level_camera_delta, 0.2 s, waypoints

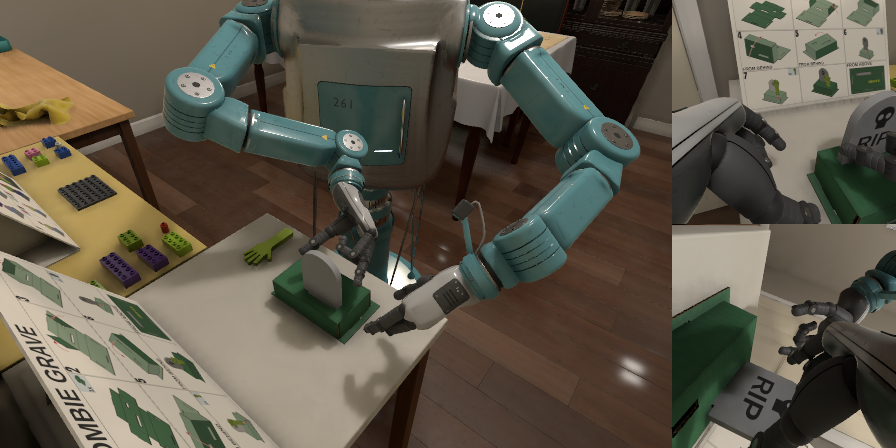R -12 472 483, -57 44 -70, 77 0 -64, 71, tips 15 -12 123, 15 104 124, 6 44 74. L 72 491 400, -52 74 42, 63 0 77, 44, tips 15 -6 124, 15 -87 125, 6 -44 74. Base. Camera 1337, -1 62 78, 100 1 0

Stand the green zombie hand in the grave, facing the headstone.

R504494504501500501499t500501501i500502500m500500500 L500499500499501499499t500500500i500500500m500500500 B500500500
